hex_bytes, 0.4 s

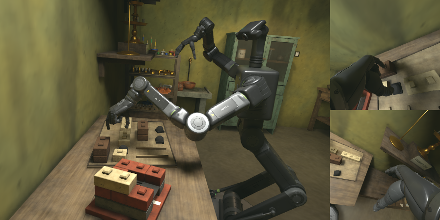R 139 84 1379, 0 100 0, -97 0 23, 96, tips 15 -12 123, 21 106 124, 4 106 125, -13 107 122, -28 104 102. L -189 392 907, 0 100 0, 94 0 35, 46, tips 15 -5 124, 15 -88 126, 6 -43 74, -10 -40 66, -21 -39 60. Base. Camera 1324, 2 31 95, 100 -8 0

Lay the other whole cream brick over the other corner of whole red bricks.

7F8800801800800800000800800800800800800800800800800800800800800800AFF9CC994805804A1E862800800800800800800800800800800800800800800800800800800
